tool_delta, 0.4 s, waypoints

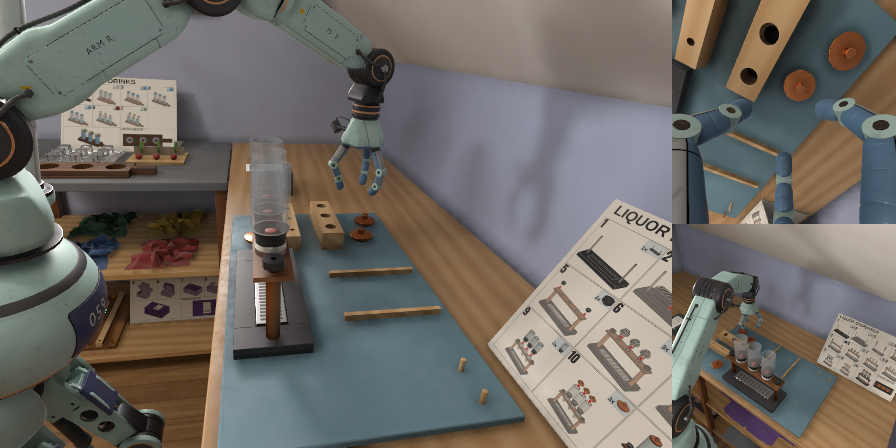R 71 290 876, -1 100 0, 97 1 22, 67, tips 0 -42 146, 36 21 146, -36 21 146. Base. Camera 449, 3 41 91, 100 -7 0

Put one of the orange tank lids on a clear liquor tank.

R514523590499500502501t500500500i500500500m500500500 B500500500
